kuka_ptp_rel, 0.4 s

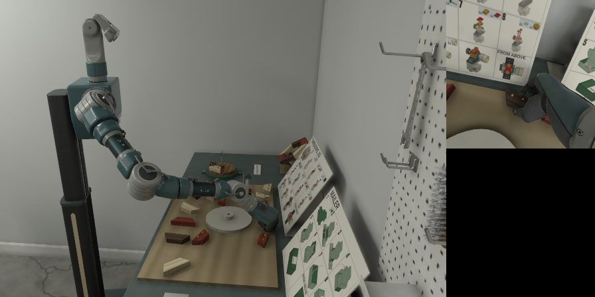R joints 42 43 -53 65 46 -35 54, 682 -285 892, 15 35 -92, 92 -39 0, 13, tips 15 28 124, 16 67 125, 6 43 65, -10 41 58, -22 41 53. Torso joints 834. Base. Camera 384 -1455 1648, 10 93 -35, 99 -11 0

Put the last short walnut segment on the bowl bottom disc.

PTP_REL {A1 1.98, A2 2.71, A3 -0.53, A4 4.78, A5 0.59, A6 -3.68, A7 2.04}
GRIP(0.0)
SET_middle({middle_x 0.0, middle_y 1.0, middle_z -1.5})
SET_ring({ring_x -1.0, ring_y 0.7, ring_z -0.3})
SET_little({little_x -0.3, little_y 0.9, little_z -1.6})
